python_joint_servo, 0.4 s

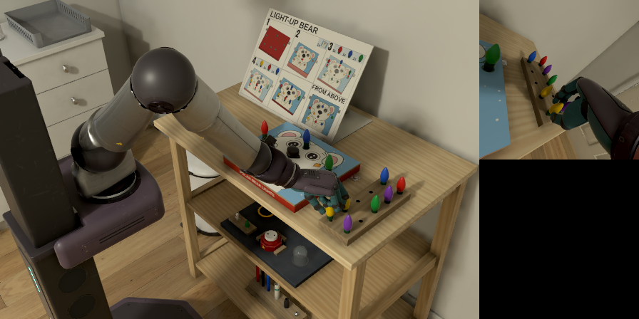R joints 82 47 47 124 22 -41 -49, 447 -315 66, 23 -23 -95, 73 -60 32, 17, tips 15 27 124, 24 59 126, 6 59 125, -10 40 66, -21 40 59. Torso joints 620. Base. Camera -244 -885 876, 48 64 -60, 77 -63 -5
arm.servo_j([1.426, 0.821, 0.828, 2.172, 0.387, -0.720, -0.855])
arm.gripper.move(0.017)
arm.move_thumb(0.015, 0.027, 0.124)
arm.move_index(0.024, 0.059, 0.126)
arm.move_middle(0.006, 0.059, 0.125)
arm.move_ring(-0.010, 0.040, 0.066)
arm.move_little(-0.021, 0.040, 0.059)
torso.move(0.620)
base.move(0.000, 0.000, 0.000)

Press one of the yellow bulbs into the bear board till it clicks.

arm.servo_j([1.397, 0.663, 0.888, 2.251, 0.510, -0.659, -0.858])
arm.gripper.move(0.000)
arm.move_thumb(0.017, 0.041, 0.121)
arm.move_index(0.023, 0.055, 0.124)
arm.move_middle(0.006, 0.054, 0.123)
arm.move_ring(-0.010, 0.040, 0.063)
arm.move_little(-0.020, 0.040, 0.056)
